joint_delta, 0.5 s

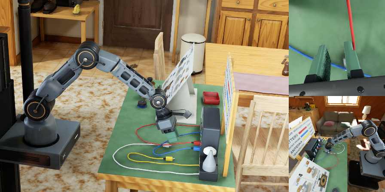R joints -6 34 92 -6 30 11, 633 56 43, 41 0 -91, -1 -100 0, 26. Torso joints 378. Base. Camera 775 -1732 1056, -14 90 -42, 98 18 5

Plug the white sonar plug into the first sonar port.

R515512526506459482500 B500500500
